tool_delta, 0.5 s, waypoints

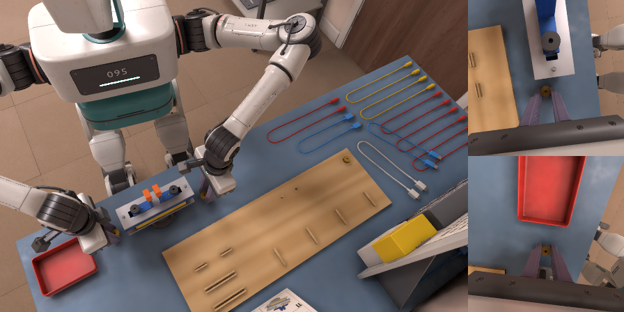R -247 905 221, 14 99 8, -51 0 86, 22. L -7 903 340, -13 99 -8, -51 0 86, 23. Base. Camera 923, 7 89 45, 100 -8 0

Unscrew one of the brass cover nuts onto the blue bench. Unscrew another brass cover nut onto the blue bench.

R500500501500500500510 L500500501500500500515 B500500500
